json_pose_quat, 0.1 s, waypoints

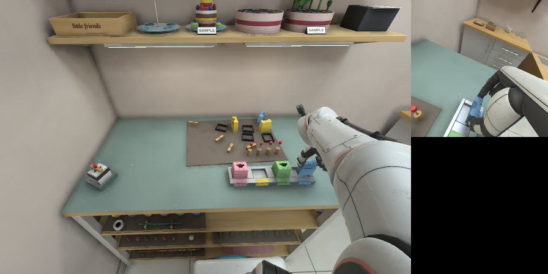R 447 -269 107, 28 4 -96, 0 -100 -4, 30, tips 21 31 176, 22 101 178, 9 64 89, -15 61 79, -31 59 72. Base. Camera 24 153 621, 75 -3 -66, -3 -100 0
{"arm": {"position": [0.447, -0.269, 0.107], "rotation": [0.022, -0.990, 0.005, -0.139], "gripper": 0.030, "thumb": [0.021, 0.031, 0.176], "index": [0.022, 0.101, 0.178], "middle": [0.009, 0.064, 0.089], "ring": [-0.015, 0.061, 0.079], "little": [-0.031, 0.059, 0.072]}, "base": [0.000, 0.000, 0.000]}

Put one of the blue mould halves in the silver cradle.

{"arm": {"position": [0.449, -0.267, 0.100], "rotation": [0.021, -0.990, 0.007, -0.139], "gripper": 0.014, "thumb": [0.022, 0.047, 0.173], "index": [0.024, 0.084, 0.174], "ring": [-0.015, 0.062, 0.079], "little": [-0.030, 0.059, 0.073]}}
